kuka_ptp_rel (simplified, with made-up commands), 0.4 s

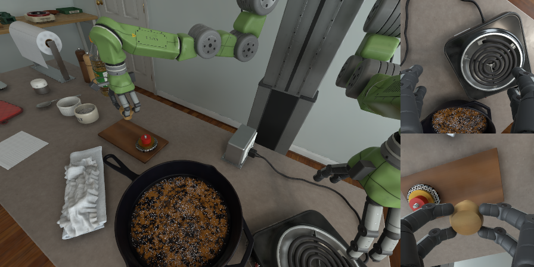R joints 31 10 77 16 133 130 -153, 515 -459 109, 0 0 -100, -25 -97 0, 32, tips 19 -24 131, 18 23 130, -18 22 130, -18 -23 131. L joints 2 11 81 25 111 158 -44, 569 214 190, -1 0 -100, 89 46 0, 126, tips 18 74 147, 18 -74 147, -18 -74 147, -18 74 147. Torso joints 788. Base. Camera 871 50 523, -66 -36 -67, -52 85 6

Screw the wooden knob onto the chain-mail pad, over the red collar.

R: PTP_REL {A1 -8.49, A2 -6.31, A3 4.69, A4 2.20, A5 -0.64, A6 0.50, A7 -1.36}
R: GRIP(16.7)
R: SET_thumb({thumb_x -0.5, thumb_y 1.0, thumb_z -1.0})
L: PTP_REL {A1 -0.03, A2 -0.08, A3 0.11, A4 0.00, A5 -0.04, A6 0.03, A7 0.00}
